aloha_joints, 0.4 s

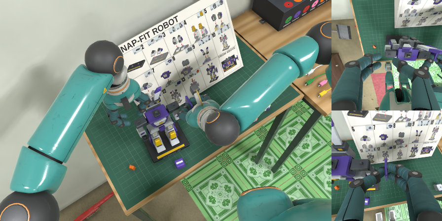R joints 93 42 -79 122 -136 99 14, 484 -63 186, 70 -12 -71, -11 -99 6, 1, tips 0 -11 144, 12 8 146, -12 7 146. L joints 104 46 -73 81 -79 95 -38, 517 100 254, 0 0 -100, -10 -99 0, 23, tips 0 21 146, 12 -19 146, -12 -20 147. Torso joints 476. Base. Camera 142 137 898, 46 -16 -88, -52 -84 -12
[1.814, 0.800, -1.279, 1.413, -1.384, 1.658, -0.662, 0.18, 0.000, 0.021, 0.146, 0.012, -0.019, 0.146, -0.012, -0.020, 0.147, 1.622, 0.726, -1.380, 2.136, -2.371, 1.725, 0.248, 0.01, 0.000, -0.011, 0.144, 0.012, 0.008, 0.146, -0.012, 0.007, 0.146, 0.476, 0.000, 0.000, 0.000]

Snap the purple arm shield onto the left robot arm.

[1.781, 0.790, -1.295, 1.430, -1.417, 1.623, -0.659, 0.19, 0.000, 0.021, 0.146, 0.012, -0.019, 0.147, -0.012, -0.020, 0.147, 1.620, 0.681, -1.389, 2.095, -2.383, 1.730, 0.259, 0.00, 0.000, -0.001, 0.140, 0.012, 0.000, 0.143, -0.012, -0.002, 0.142, 0.476, 0.000, 0.000, 0.000]
